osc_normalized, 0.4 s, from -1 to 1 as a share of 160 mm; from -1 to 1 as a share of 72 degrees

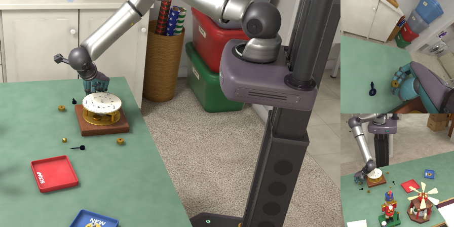R 584 -129 17, 0 0 -100, -30 -96 0, 14, tips 14 31 124, 24 61 125, 5 59 125, -10 43 56, -22 42 50. Base. Camera 260 1416 977, 2 -84 -54, -99 -9 11

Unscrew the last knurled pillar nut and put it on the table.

[0.000, 0.000, 0.000, 0.000, 0.000, 0.000, 0.56, -0.001, -0.095, 0.019, 0.010, 0.065, 0.013, -0.002, 0.060, 0.015, 0.000, 0.000, 0.000, 0.000, 0.000, 0.000, 0.000, 0.000, 0.000]
